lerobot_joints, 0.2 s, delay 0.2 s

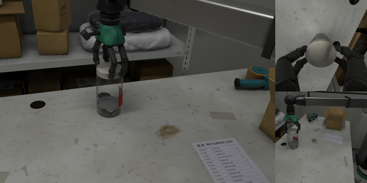R joints 63 280 317 0 -90 11, 537 -958 919, 0 0 -100, 27 -96 0, 68, tips 19 -43 146, 18 41 145, -18 42 145, -18 -44 145. Torso joints 832. Camera 728 -228 1299, -32 -79 -52, -94 34 6
{"j1.pos": 63.1, "j2.pos": 279.6, "j3.pos": 316.6, "j4.pos": 0.1, "j5.pos": -90.0, "j6.pos": 11.2, "grip.pos": 54, "thumb_x.pos": 18.8, "thumb_y.pos": -42.6, "thumb_z.pos": 145.9, "index_x.pos": 18.4, "index_y.pos": 41.0, "index_z.pos": 145.2, "middle_x.pos": -18.4, "middle_y.pos": 42.2, "middle_z.pos": 145.4, "ring_x.pos": -18.4, "ring_y.pos": -43.7, "ring_z.pos": 145.5, "t1.pos": 832.3}

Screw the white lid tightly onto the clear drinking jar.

{"j1.pos": 63.2, "j2.pos": 279.1, "j3.pos": 314.6, "j4.pos": 0.3, "j5.pos": -90.1, "j6.pos": 59.9, "grip.pos": 42, "thumb_x.pos": 18.4, "thumb_y.pos": -14.3, "thumb_z.pos": 139.8, "index_x.pos": 18.4, "index_y.pos": -0.9, "index_z.pos": 133.4, "middle_x.pos": -16.4, "middle_y.pos": -0.1, "middle_z.pos": 134.3, "ring_x.pos": -18.4, "ring_y.pos": -0.7, "ring_z.pos": 133.8, "t1.pos": 832.0}
